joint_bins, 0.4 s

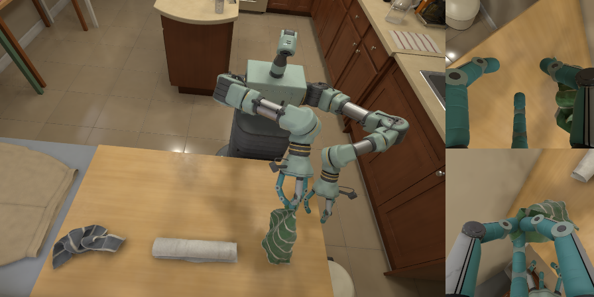R joints 128 4 -104 64 -117 87 35, 676 3 1193, 72 0 -69, -69 0 -72, 2, tips 0 -9 143, 8 3 142, -9 4 143. L joints 112 39 -105 108 -133 85 49, 608 187 975, 59 0 -81, 81 1 59, 60, tips 0 38 146, 33 -19 147, -33 -19 147. Torso joints 258. Base. Camera 967 -224 1848, -58 1 -82, -8 99 7

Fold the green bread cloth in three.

144 126 130 117 133 136 114 20 128 128 128 128 128 128 128 128 128 128 128 128 128 128 128 128 108 128 128 128 128 128 128 128 128 128 128 128 128 128
